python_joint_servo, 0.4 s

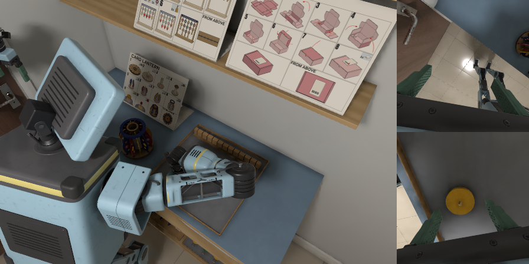R joints 108 69 -122 136 -115 68 3, 303 -296 49, 1 0 -100, 93 -36 1, 80. L joints 167 66 -114 100 -63 115 -145, 377 414 463, 0 1 -100, 0 -100 -1, 110. Torso joints 463. Base. Camera -287 -538 1157, 63 17 -76, 26 -97 0
right.servo_j([1.890, 1.200, -2.123, 2.365, -2.013, 1.187, 0.050])
right.gripper.move(0.080)
left.servo_j([2.909, 1.160, -1.987, 1.745, -1.102, 2.015, -2.533])
left.gripper.move(0.110)
torso.move(0.463)
base.move(0.000, 0.000, 0.000)

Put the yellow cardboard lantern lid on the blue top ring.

right.servo_j([1.834, 1.149, -2.129, 2.332, -2.058, 1.159, 0.100])
right.gripper.move(0.068)
left.servo_j([2.910, 1.161, -1.986, 1.747, -1.101, 2.016, -2.531])
